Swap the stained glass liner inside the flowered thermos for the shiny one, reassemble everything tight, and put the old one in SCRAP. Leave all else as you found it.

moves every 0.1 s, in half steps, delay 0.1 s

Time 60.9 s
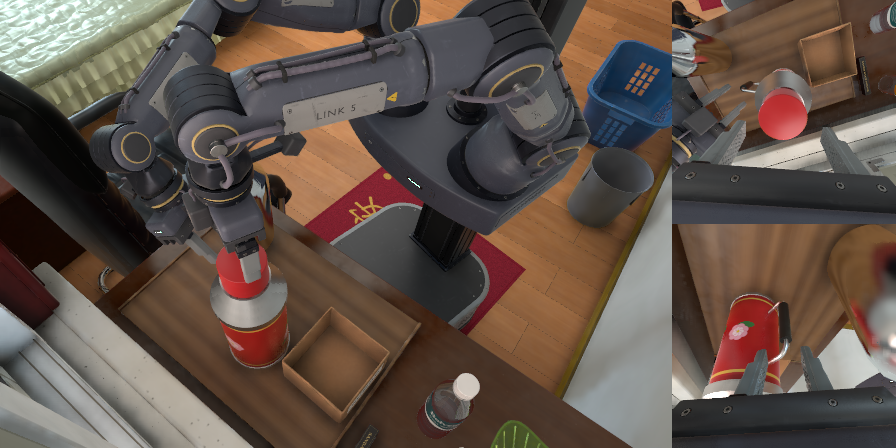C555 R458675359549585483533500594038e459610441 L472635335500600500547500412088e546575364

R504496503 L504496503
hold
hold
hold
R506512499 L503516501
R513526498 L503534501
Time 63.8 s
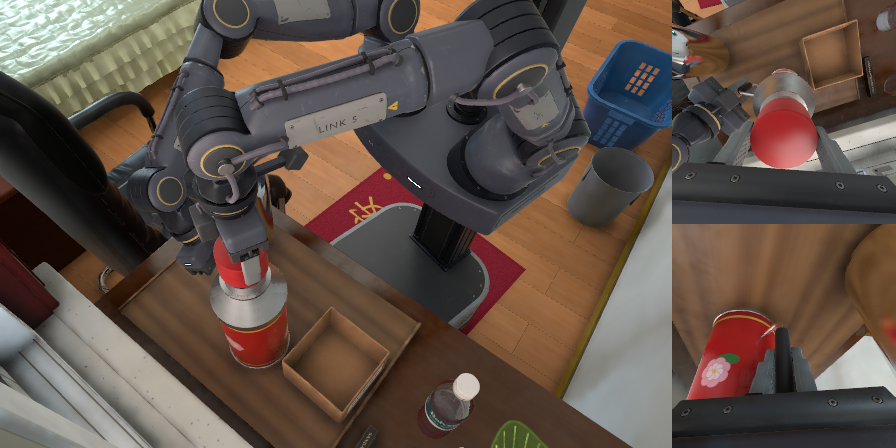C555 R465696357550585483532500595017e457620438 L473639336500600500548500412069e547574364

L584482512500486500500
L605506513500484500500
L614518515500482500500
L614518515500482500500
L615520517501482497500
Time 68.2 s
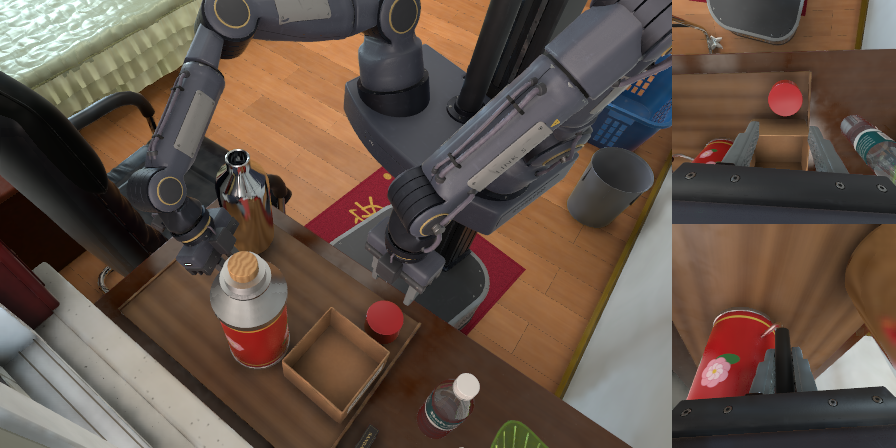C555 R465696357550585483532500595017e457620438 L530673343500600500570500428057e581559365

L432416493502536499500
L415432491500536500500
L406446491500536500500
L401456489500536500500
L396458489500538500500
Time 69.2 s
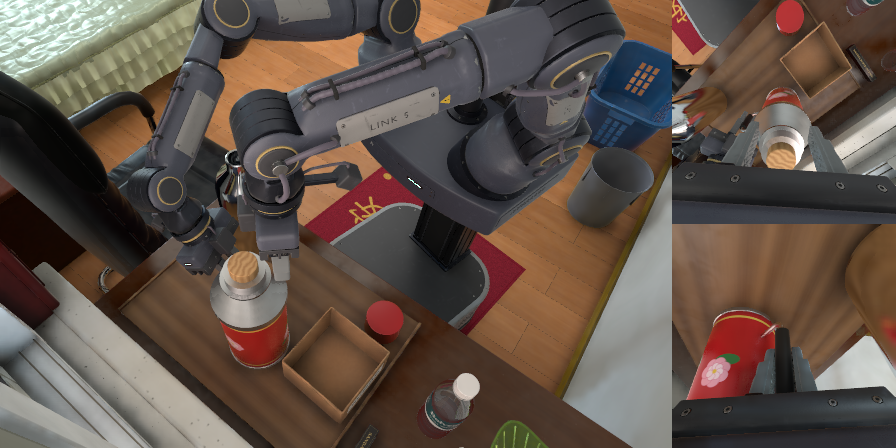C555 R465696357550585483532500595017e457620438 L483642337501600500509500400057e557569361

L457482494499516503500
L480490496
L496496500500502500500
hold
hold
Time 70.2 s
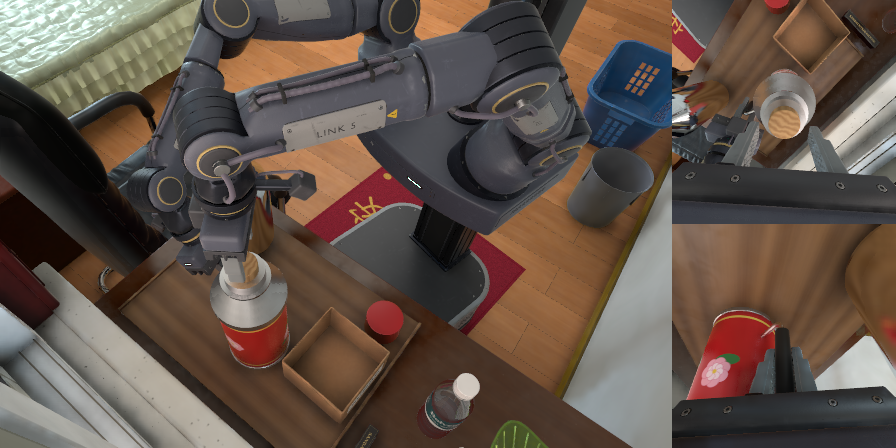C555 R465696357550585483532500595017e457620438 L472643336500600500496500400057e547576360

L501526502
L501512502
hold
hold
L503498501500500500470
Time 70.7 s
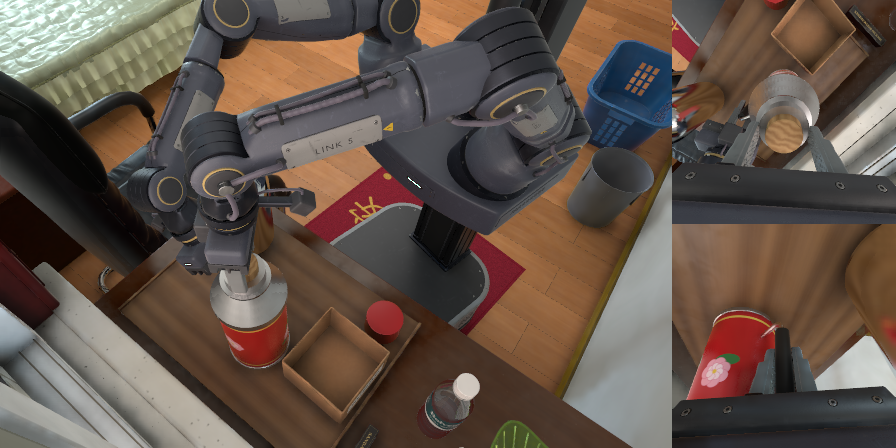C555 R465696357550585483532500595017e457620438 L472649336500600500496500400057e546577359

hold
hold
hold
hold
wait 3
R501504502502500504500 L501492502500514500500
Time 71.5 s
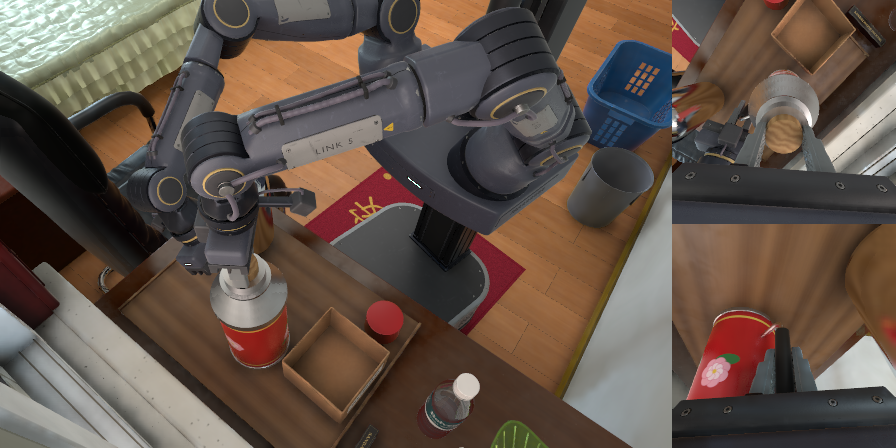C555 R465696357550585483532500595017e457620438 L472649336500600500496500400040e546577359

R501512502504500503500 L501488502500530500500
R501518502506500504500 L501482502501536502500
R501522502507500505500 L503478501501536502500
R501524502 L502482499500534500500
L500480500500536500500
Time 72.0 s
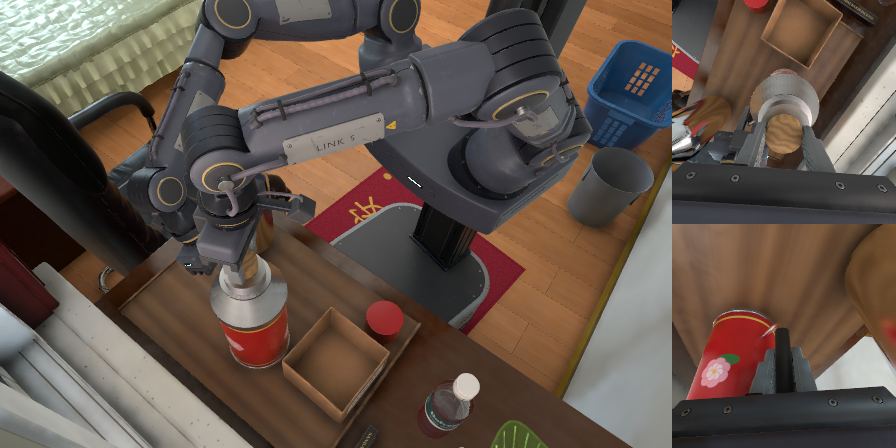C555 R465696357549585484532500595017e458620438 L472647336500600500473500404040e547577358

L500480500500536500500
L502484499500536500500
L502488499500536500500
L502486499500534500500
L502486499500534500500
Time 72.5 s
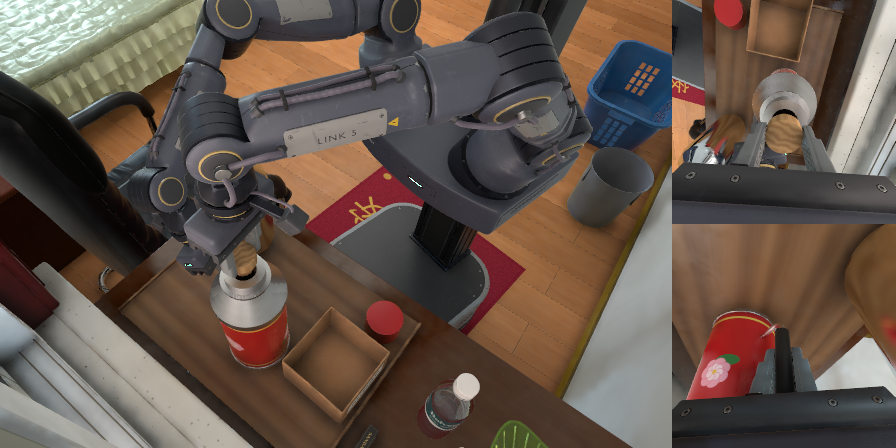C555 R465696357549586484532500595017e458620437 L472643336500600500443500418040e548577357

L502486499500532500500
L502492499500522500500
hold
hold
hold
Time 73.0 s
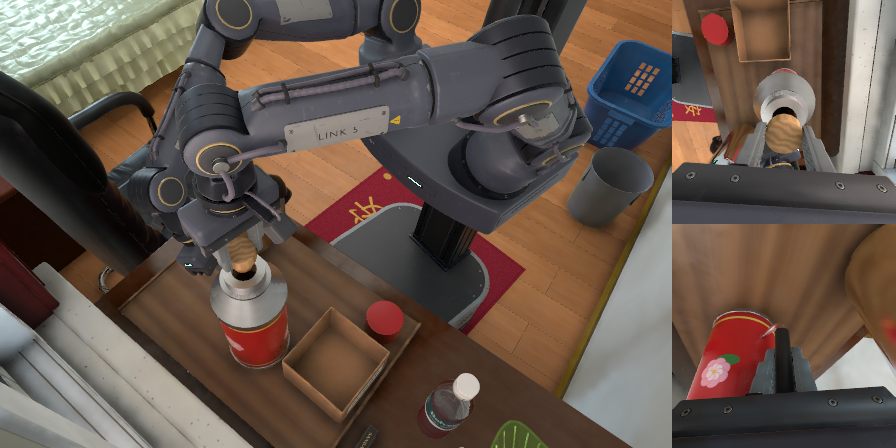C555 R465696357549586484532500595017e458620437 L472641336500600500427500432040e548577357

hold
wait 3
R501516502503502501500 L504482500
R503510501500502500500 L513466503
R503504501499502498500 L533470517
R503500501 L558490532
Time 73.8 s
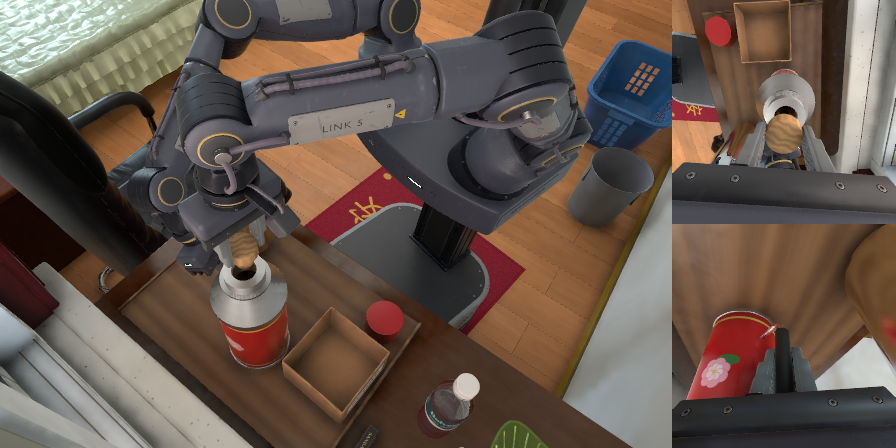C555 R465696357549586484532500595017e458620438 L474637336500600500427500432040e549576357

L581510542500502500500
R503498501 L593526548
L597534552
L597538552
L595546552
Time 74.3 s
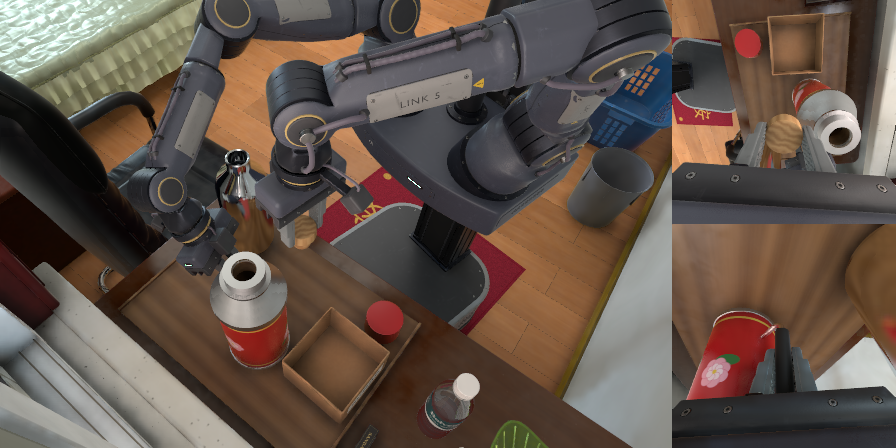C555 R465696357549586484532500595017e458619438 L495642348499600500426499432040e569564360

L589554545501502497500
L578568540
L567582536500502500500
L549594527500502500500
L534604519
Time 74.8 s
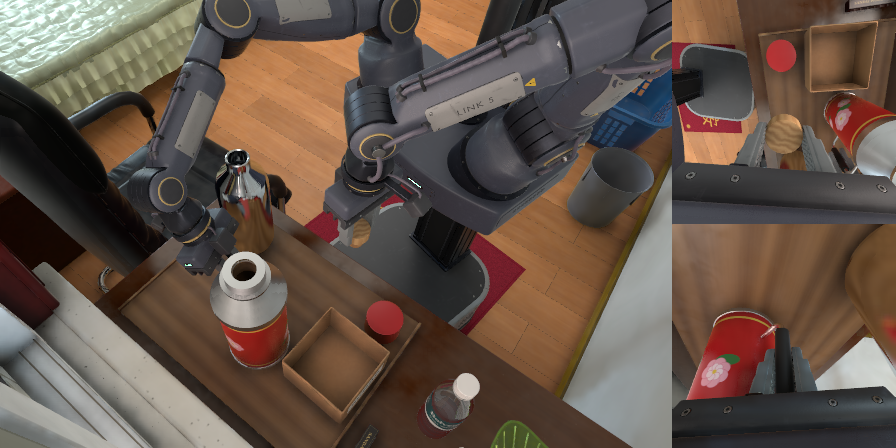C555 R465696357549586484532500595017e458619438 L515660358500600500425500433040e582559363

L519610511500502500500
L509610505
L504612503500502500500
L501612502
L501608502
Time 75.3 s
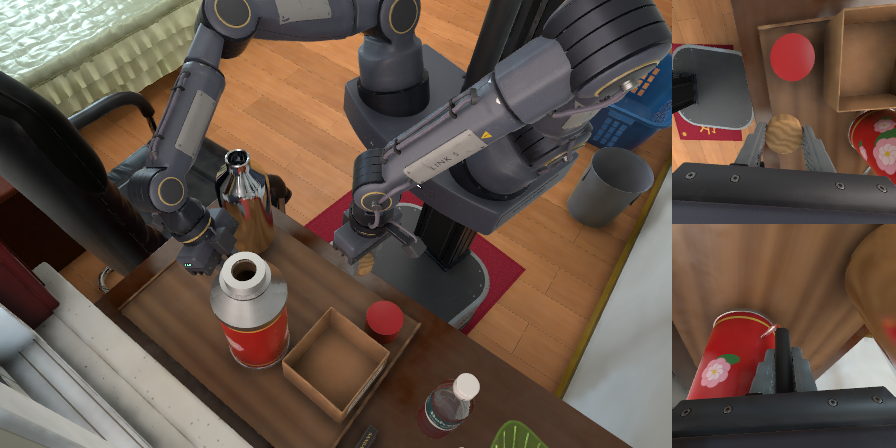C555 R465696357549586484532500595017e458619438 L519689360500600500424500434040e568566357

L501600502
L501580502
L501562502
L501540502
L501524502500502500500
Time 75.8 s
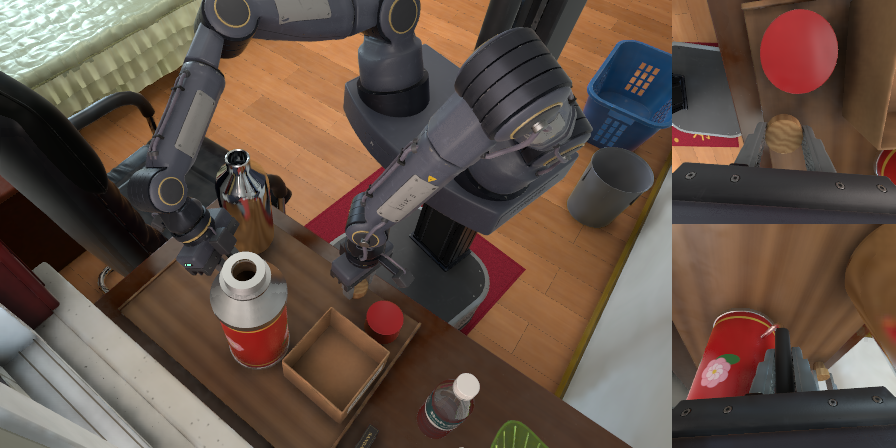C555 R465696357549586484532500595017e458619438 L519711360500600500424500435040e549579354

L503510501
hold
L502508499500500500500
hold
hold
L501500502
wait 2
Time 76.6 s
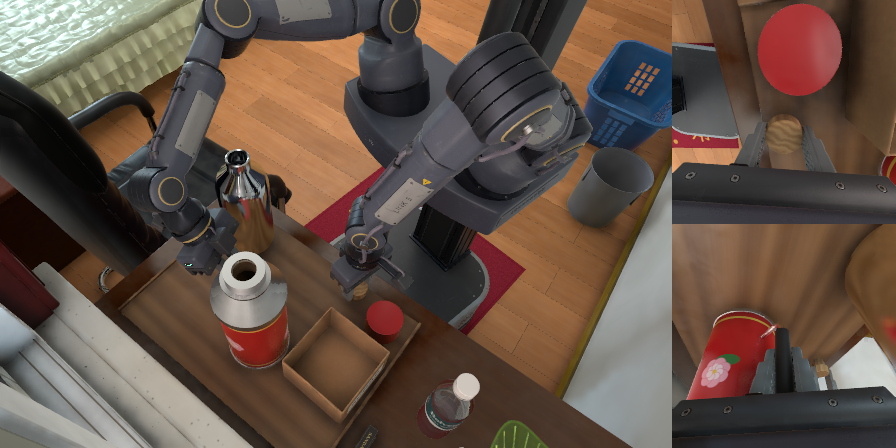C555 R465696357549586484532500595017e458619438 L519712360500600500424500435040e547581354

hold
L501498502
hold
hold
hold
R501498502499500498510 L503498501500500500513
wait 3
R503500501
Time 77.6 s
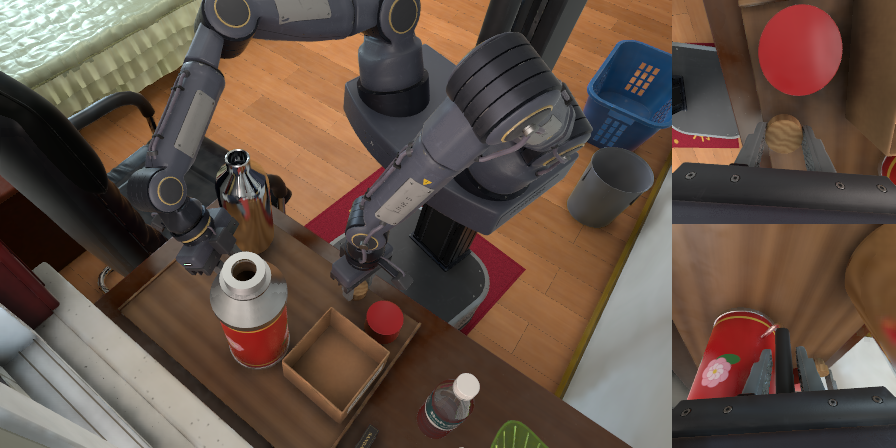C555 R465696357549586484532500595027e458619438 L519712360500600500424500435040e547581354

R503500501500500500492
hold
hold
hold
L500492500
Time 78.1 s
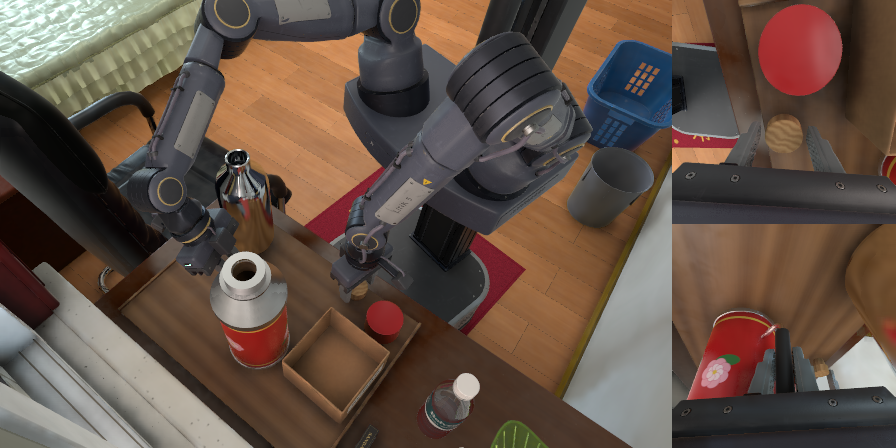C555 R465696357549585484532500595019e458620438 L519712360500600500424500435053e547580354

L500478500500500500525
L502458499500510500500
R503498501500500500488 L503438501500524500500
L503424501500534500500
L501422502500536500500
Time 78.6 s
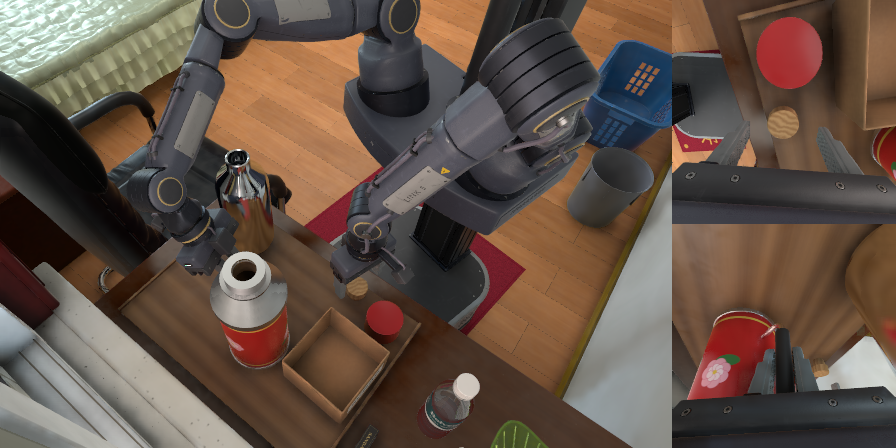C555 R465696357549585484532499595019e458620438 L519702360500600500417500444078e554576353

L501422502500536500500
L501420502500538500500
L500422500500538500500
L496422500500538500500
L491422500500538500500
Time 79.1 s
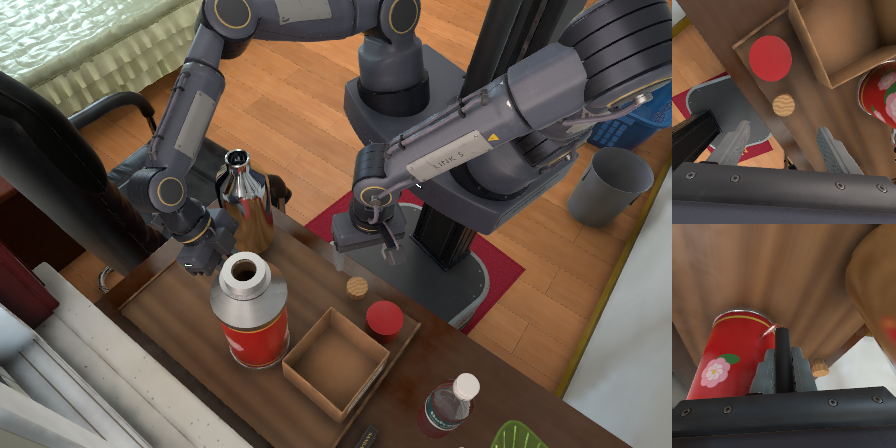C555 R465696357549585484532499595017e458620438 L518681360500600500403500475078e571567354

L486424503500536500500
L476428501500536500500
L467432501500536500500
L455440500500538500500
L444450499500538500500
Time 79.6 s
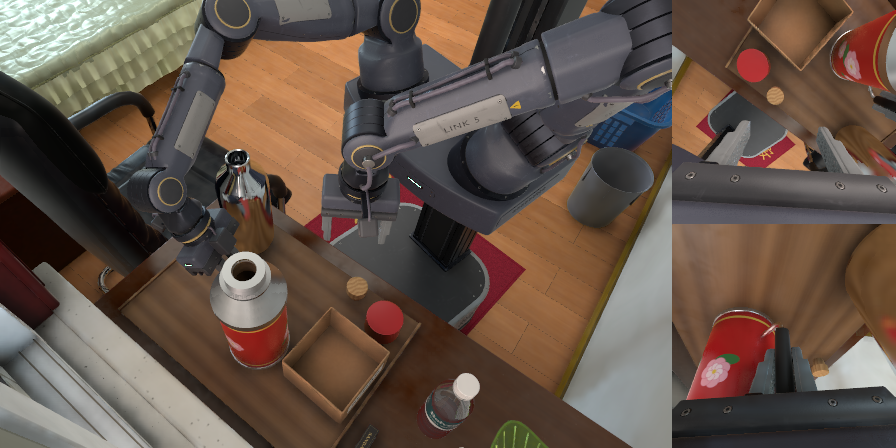C555 R465696357549585484532500595017e458620438 L512662360500600500400500509078e580563357

L436462496500538500500
L431470492500536500500
L429472484500536500500
L431474474500538500500
L439474467498538501500
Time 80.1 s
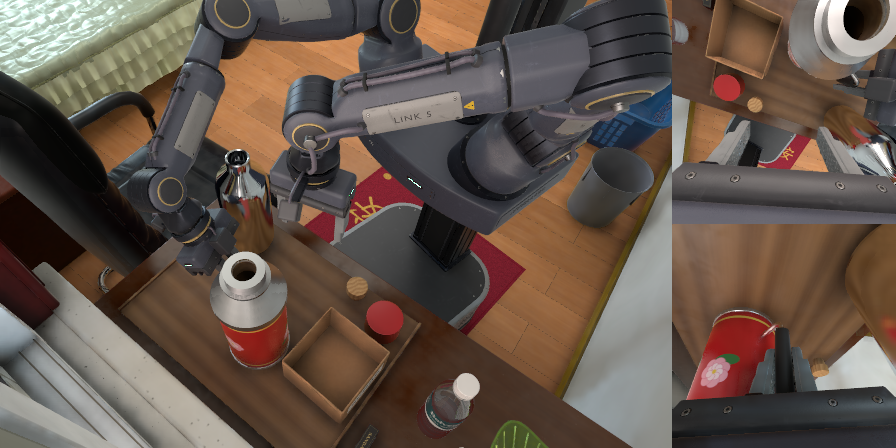C555 R465696357549585484532500595017e458620438 L495653357500600500409500541078e570568353

L442474459498538501500
L444472454501536502500
L447474451501536502500
L452476448498536501500
L456476446498536501500
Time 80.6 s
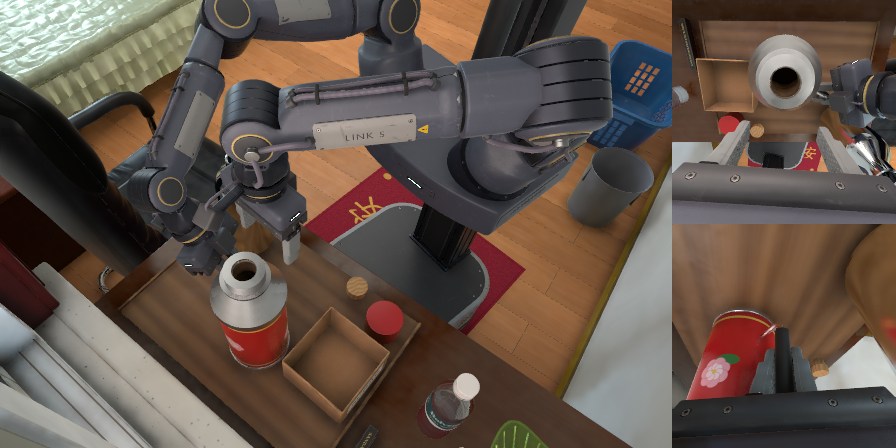C555 R465696357549585484532500595017e458620438 L480647345500600501428500570078e558576349

L464478453498532501500
L474484466500524500500
L487492482500512500500
hold
hold
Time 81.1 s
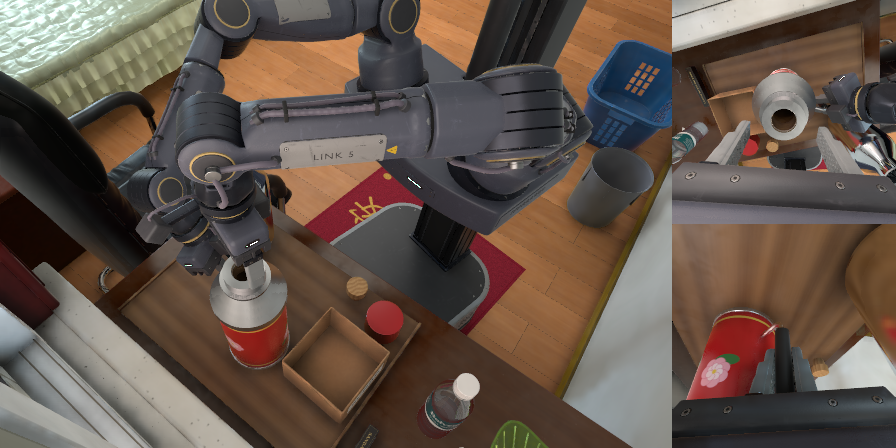C555 R465696357549585484532500595017e458619438 L472643336500600500444500583078e550583348

hold
hold
hold
L502498504
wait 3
L503510501
L503524501
L503538501
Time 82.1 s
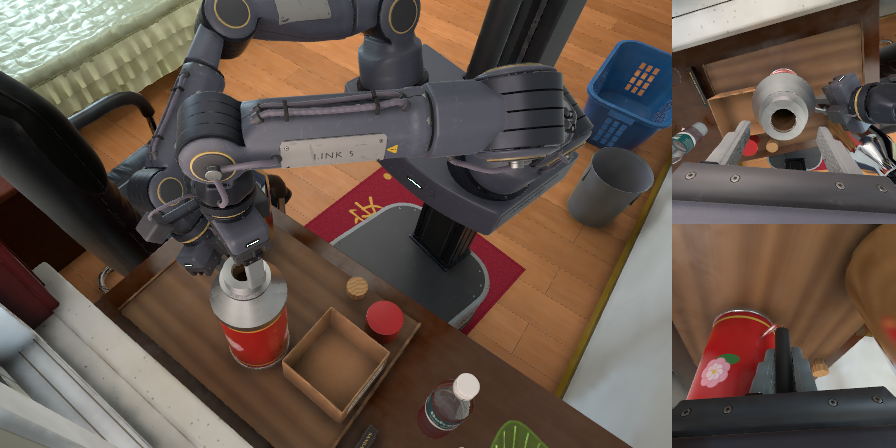C555 R465696357549585484532500595017e458620438 L472643336500600500444500583078e550583348

L501544502
L501540502
L503528501
L503514501
hold
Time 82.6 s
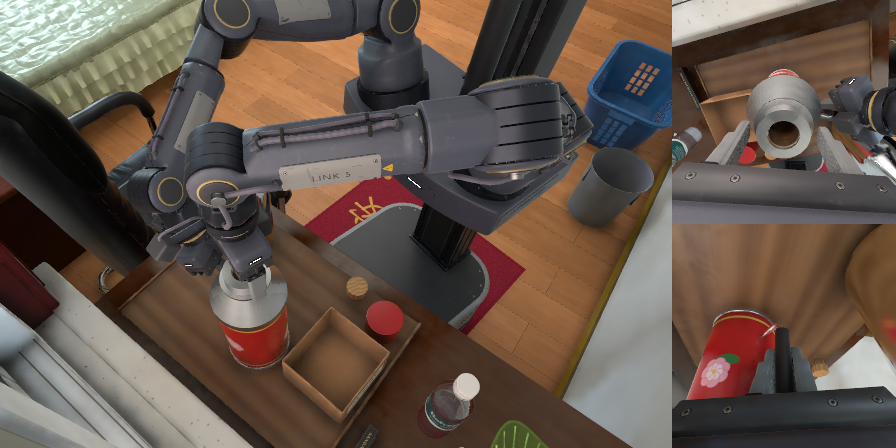C555 R465696357549585484532500595017e458619438 L472653336500600500444500583078e550586346

hold
L501498502498502501469
hold
L503498501500500500500
L503498501
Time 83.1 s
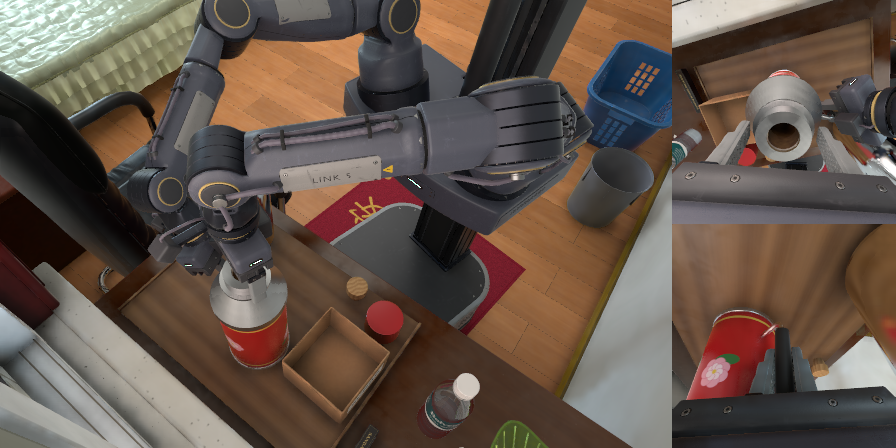C555 R465696357549585484532500595017e458620438 L472654336500600500445500583078e550586346

hold
hold
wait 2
L501498502500490500500
L501498502500480500500
L503498501500472500500
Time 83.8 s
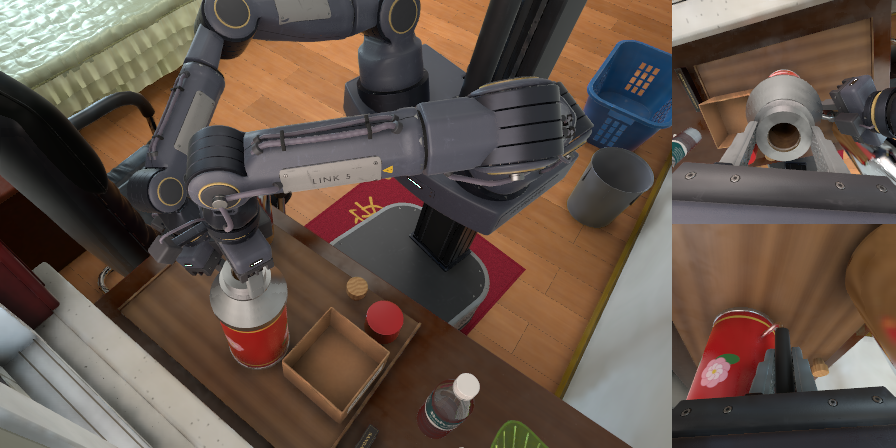C555 R465696357550585484532500595017e458620438 L472654336500600500443500582060e550586346

L503498501500472500500
L503498501500480500500
hold
hold
L501498502500468500500
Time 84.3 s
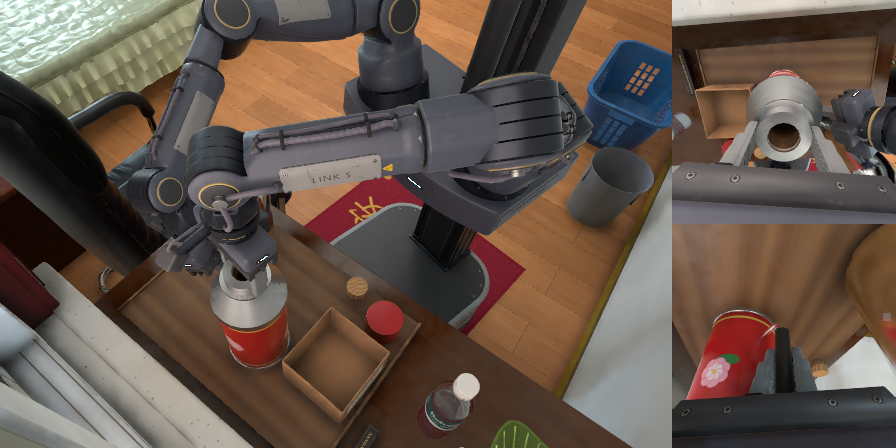C555 R465696357550585484532500595017e458620438 L472654336500600500431500572060e549585347

L501498502500438500500
L501498502500414500500
L501498502500398500500
L501498502500394500500
L501498502500392500500
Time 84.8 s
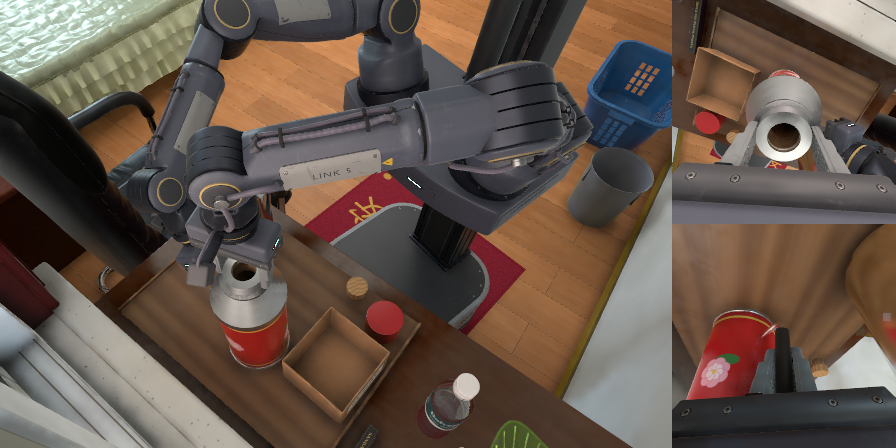C555 R465696357550585484532500595017e458620438 L472654336500600500403500524060e549583349

L501498502500392500500
L501498502500394500500
L501498502500390500500
L501498502500392500500
L501498502500392500500
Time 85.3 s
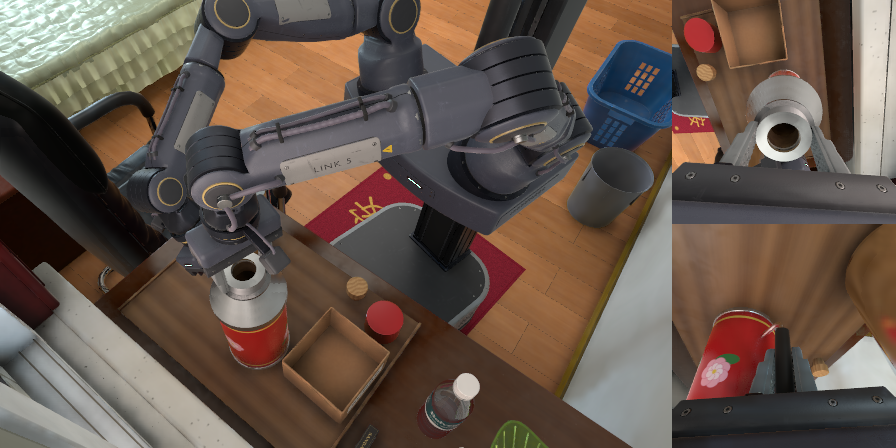C555 R465696357550585484532500595017e458620438 L472654336500600500426500432060e547580354

L501498502500394500500
L501498502500392500500
L501498502500392500500
L501498502500392500500
L501498502500392500500
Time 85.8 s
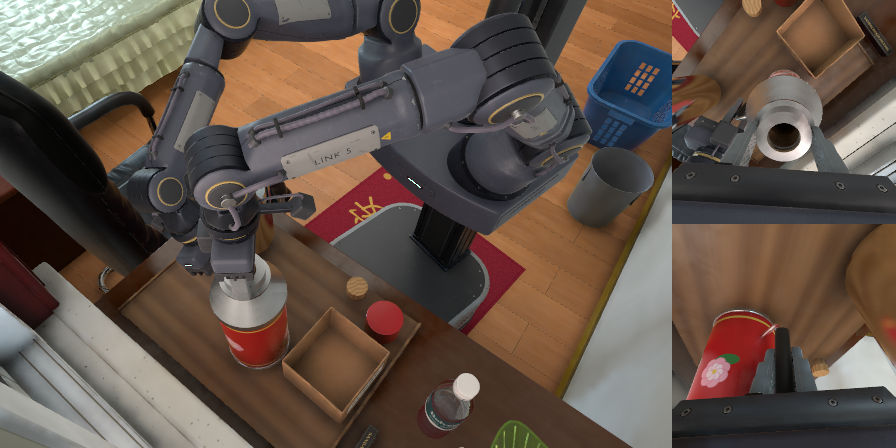C555 R465696357550585484532500595017e458620438 L472654336500600500515500401060e546578359

L501498502500392500500
L501498502500394500500
L501498502500392500500e491500513
L501498502500392500500
L503498501500394500500
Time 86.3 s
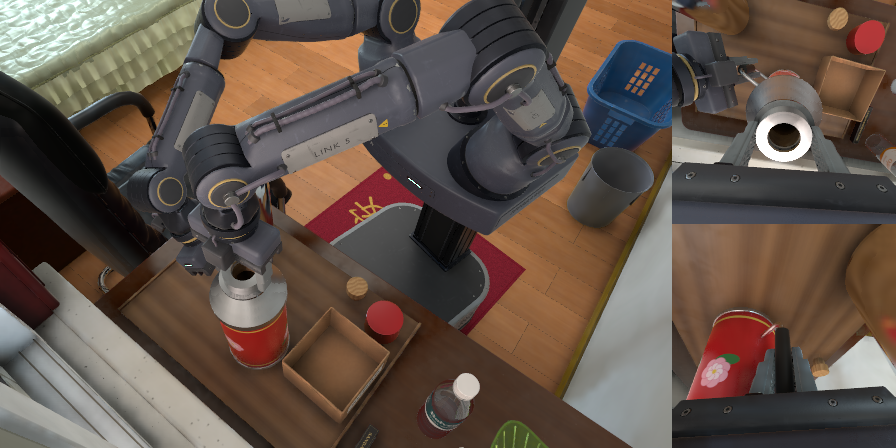C555 R465696357550585483532500595017e458620438 L472653336500600500591500458060e543576364

L503498501500394500500
L503498501500392500500
L503498501500392500500
L503498501500392500500
L503498501500392500500
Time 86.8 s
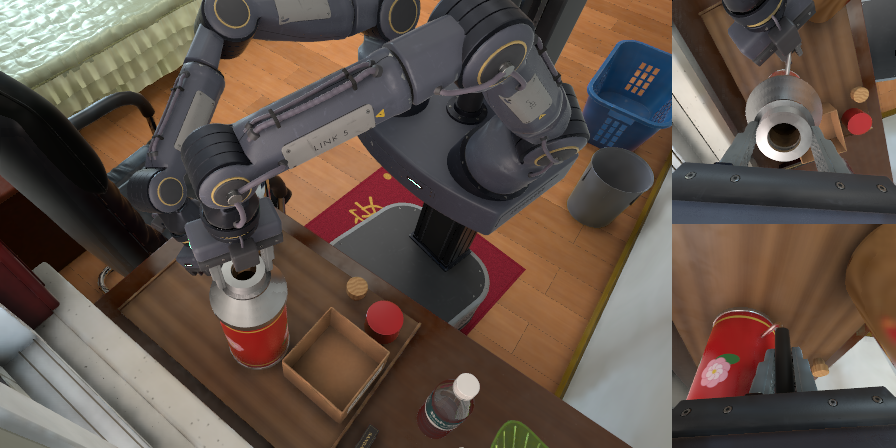C555 R465696357549585484532500595017e458619438 L472653336500600500586500551060e541575370

L503498501500392500500
L503498501500394500500
L503498501500412500500
R501498502500500500500 L503498501500436500500
L503498501500466500500
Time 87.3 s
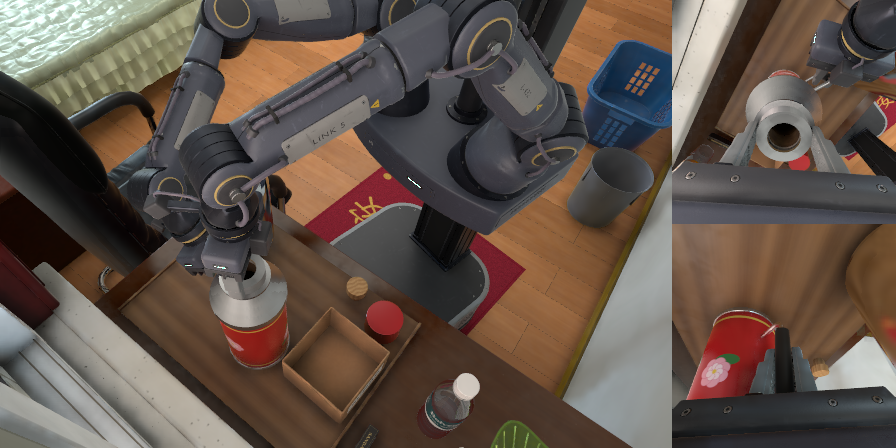C555 R465696357549585483532500595017e458619438 L472653336500600500511500599060e538575375

hold
L503498501500498500500
hold
hold
L503498501500500500512
hold
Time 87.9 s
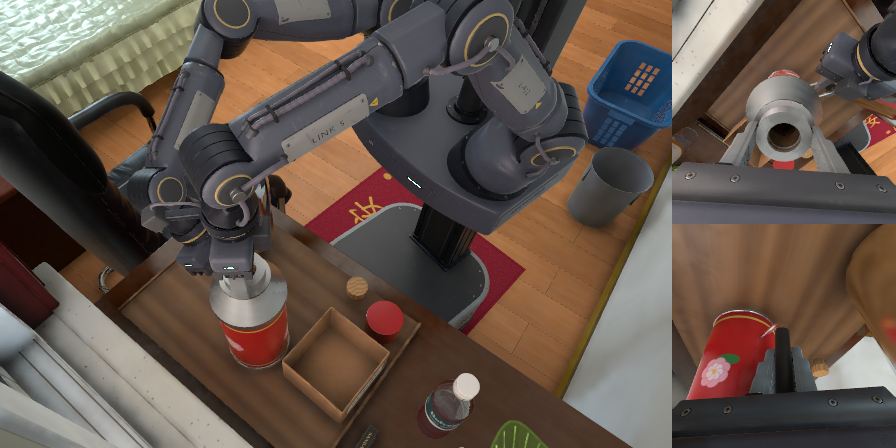C555 R465696357549585483532500595017e458619438 L472653336500600500495500600060e537575376

hold
hold
L501498502500504500500
L501498502500522500500
L503500501500546500500
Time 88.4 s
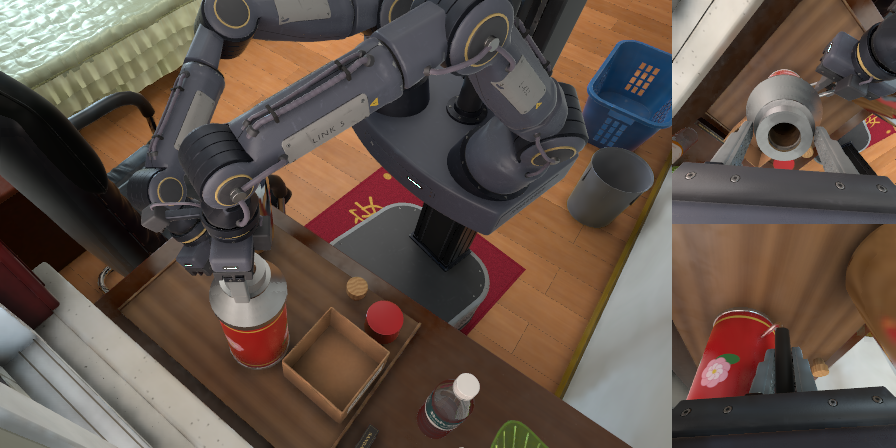C555 R465696357549585483532500595017e458619438 L472653336500600500496500600072e537576376

L503498501500576500500
L504498503500600500500
L501498502501610502500
L503498501501614502500
L501498502500612500500
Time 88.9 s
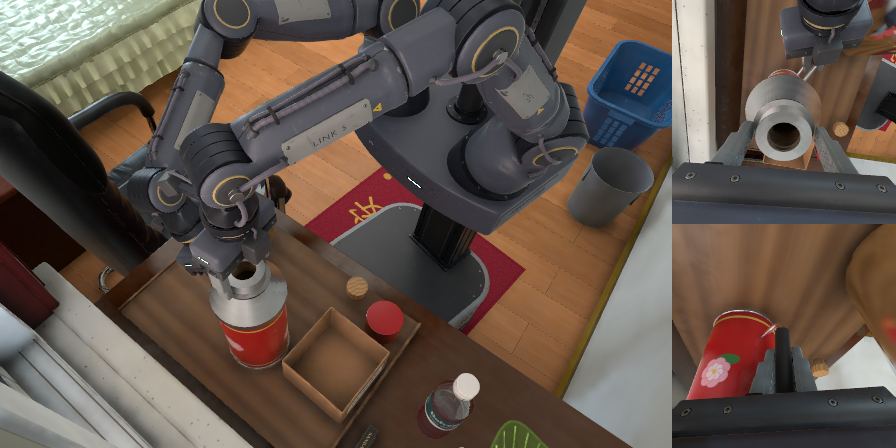C555 R465696357549585483532500595017e458619438 L472653336500600500563500578072e540575372

L502500504500612500500
L503500501500614500500
L503498501498612501500
L503498501498614501500
L501498502500612500500
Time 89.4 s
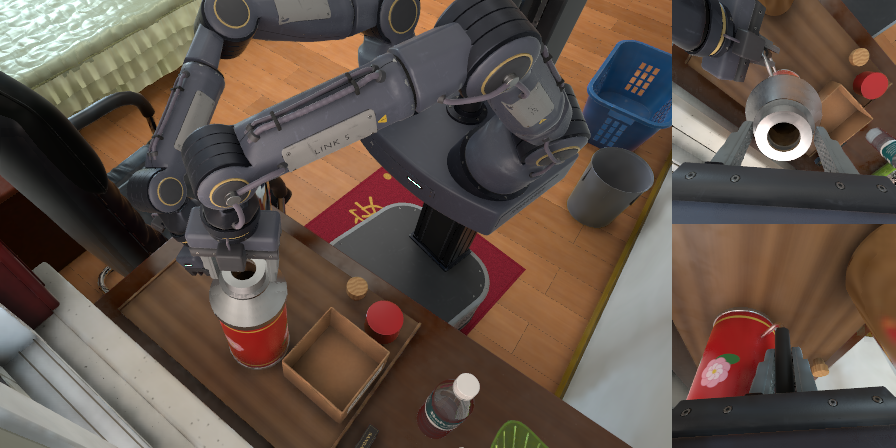C555 R465696357549585483532500595017e458619438 L472653336500600500599500487072e543576366

L501498502500614500500
L501498502500614500500
L503498501500612500500
L503500501500612500500
L504500503500614500500
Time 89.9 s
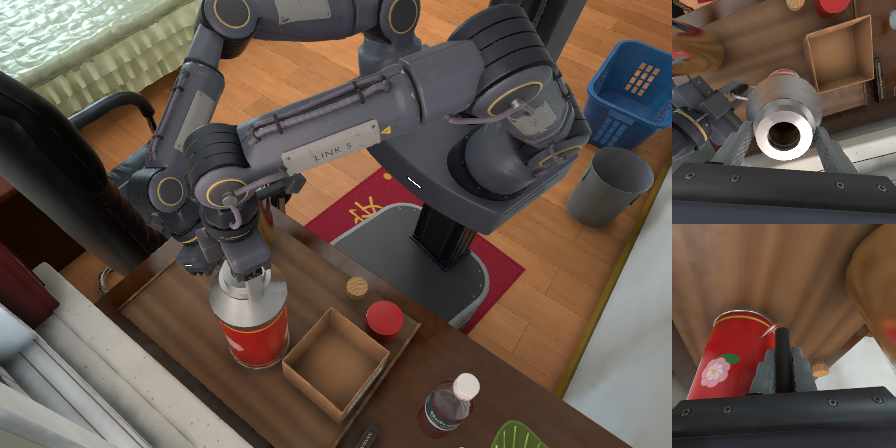C555 R465696357549585483532500595017e458619438 L472653336500600500541500409072e545577360

L502498504500612500500
L501498502498614501500
L501498502498614501500
L503500501500616500500
L503500501500616500500
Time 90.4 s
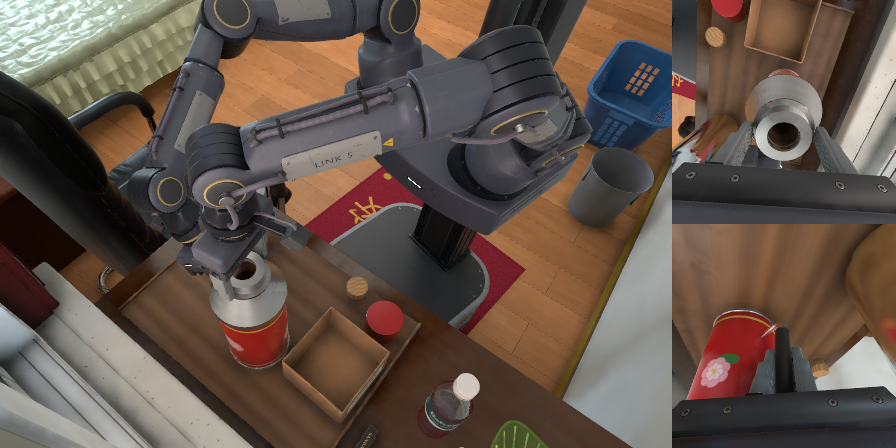C555 R465696357549585483532500595017e458619438 L472653336500600500443500418072e547579355

L503498501498612501500
L501498502498614501500
L501498502500614500500
L501498502500614500500
L503498501500612500500
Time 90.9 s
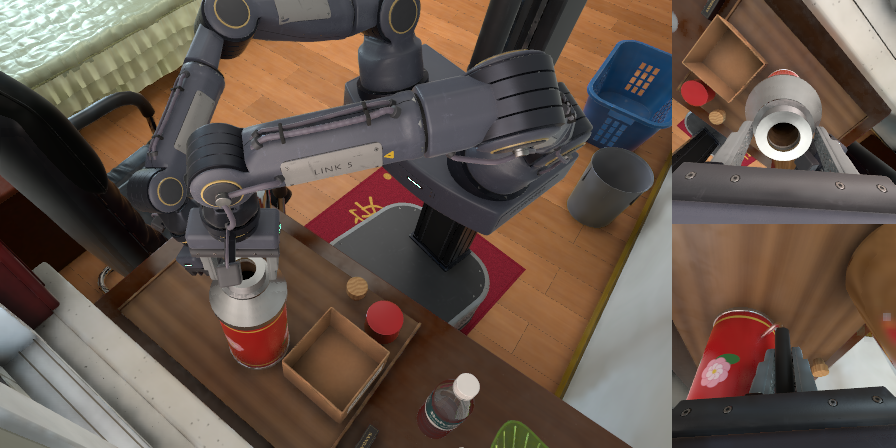C555 R465696357549585483532500595017e458619438 L472653336500600500400500508072e549582350

L503500501498610501500
L501500502498590501500
L502498504500564500500
L502498504500536500500
L503498501500512500500
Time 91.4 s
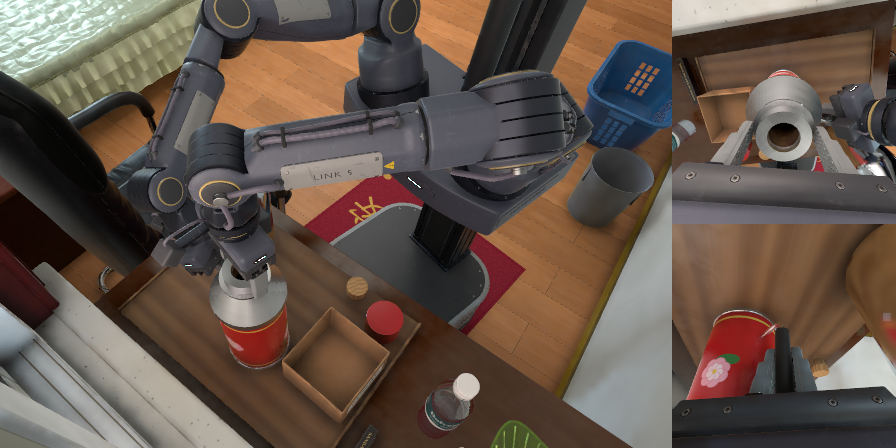C555 R465696357549585483532500595017e458619438 L472653336500600500440500580072e550585347

hold
L501498502500498500476
hold
L501498502500500500500
L503498501
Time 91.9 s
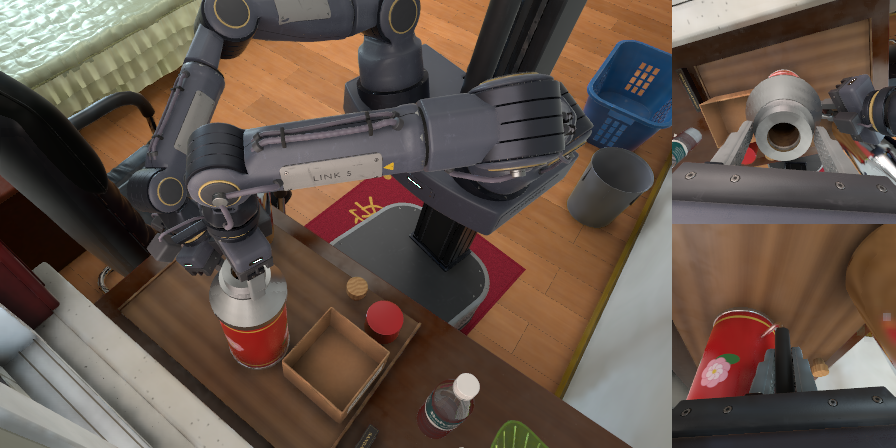C555 R465696357549585483532500595017e458619438 L472653336500600500444500583072e550585347

hold
hold
hold
hold
L503498501500478500500
L503498501500452500500e496502502
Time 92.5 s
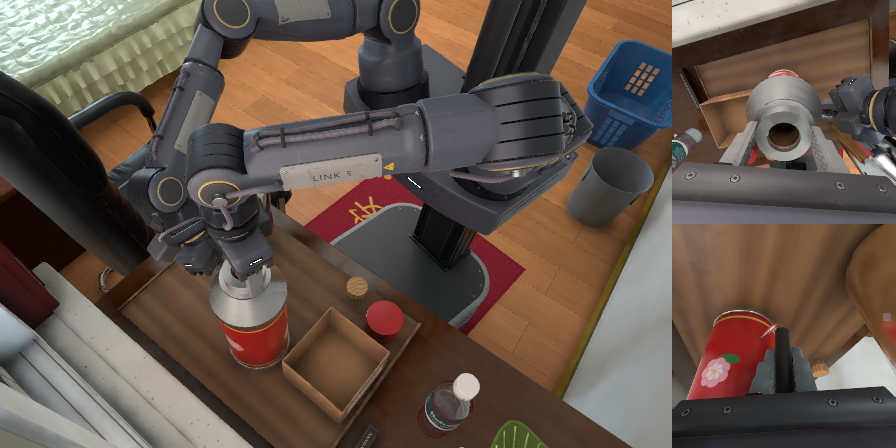C555 R465696357549585483532500595017e458619438 L472653336500600500443500582060e550585347

L503496501500424500500
L503496501500402500500
L503496501500390500500
L503496501500390500500
L503496501500388500500
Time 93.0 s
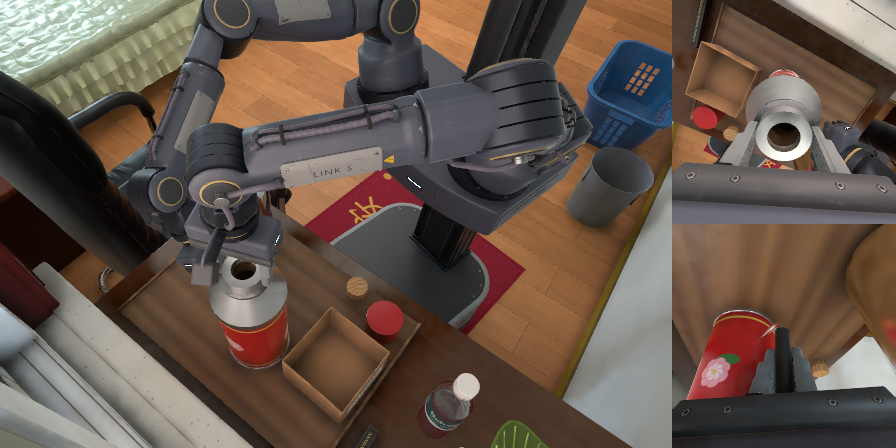C555 R465696357549585484532500595017e458619438 L472653336500600500401500517060e549583349

L501496502500390500500
L501496502500388500500
L503494501500392500500
L503494501500390500500
L503494501500390500500
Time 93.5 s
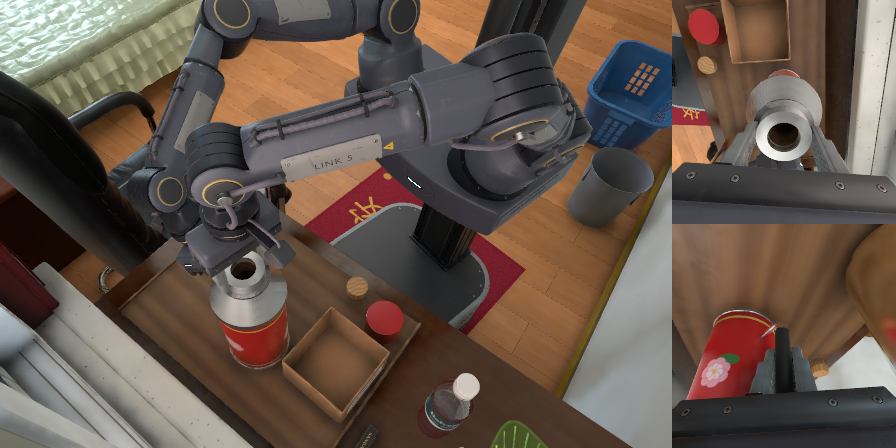C555 R465696357549585484532500595017e458619438 L472653336500600500432500427060e548580354

L502494504500388500500
L502494504500390500500
L503494501500390500500
L503494501500392500500
L503494501500390500500
